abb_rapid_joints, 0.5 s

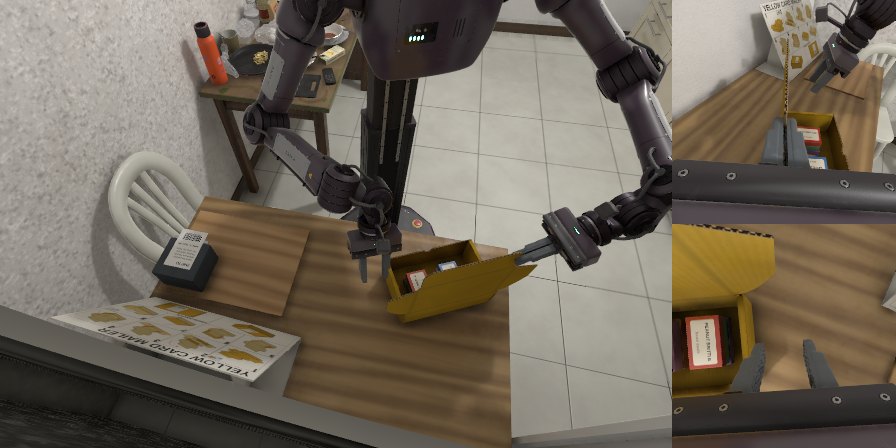R joints 5 32 -22 109 -61 -70 89, 458 -189 141, 39 -5 -92, 3 -100 7, 40. L joints 39 40 -43 75 -65 28 18, 533 84 256, 5 -93 -37, -100 -5 -1, 2. Torso joints 908. Base. Camera 804 -309 906, -55 6 -83, 18 98 -5
T_ROB_R: MoveAbsJ [4.6,31.6,-22.0,109.3,-61.4,-69.8,88.9], vmax, fine, tool0;
T_ROB_R: g_MoveTo 39.9;
T_ROB_L: MoveAbsJ [39.1,40.1,-43.1,75.1,-64.9,27.9,18.2], vmax, fine, tool0;
T_ROB_L: g_MoveTo 1.7;
Set_torso [908.2];
Set_base [0.0,0.0,0.0];

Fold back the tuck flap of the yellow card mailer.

T_ROB_R: MoveAbsJ [4.9,31.5,-22.0,109.0,-61.4,-69.7,88.8], vmax, fine, tool0;
T_ROB_L: MoveAbsJ [18.3,50.2,-37.6,97.1,-40.4,22.6,-5.6], vmax, fine, tool0;
T_ROB_L: g_MoveTo 0.3;
Set_base [0.1,0.1,0.0];
